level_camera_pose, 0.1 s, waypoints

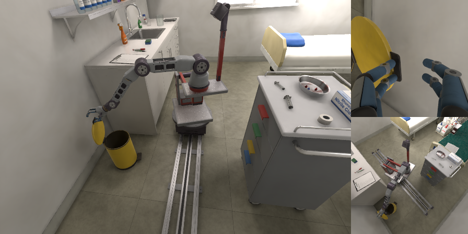R -768 853 1057, -88 48 -7, -47 -88 -4, 58, tips 18 -37 147, 18 36 147, -18 36 147, -18 -37 146. Base. Camera 1493, -5 65 76, 100 7 0
R308713514412548493453412496058t500500500i500500500m500500500r500500500 B500500500

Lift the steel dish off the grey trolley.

R322708513418557492444418492057t500501500r500500501 B501500500
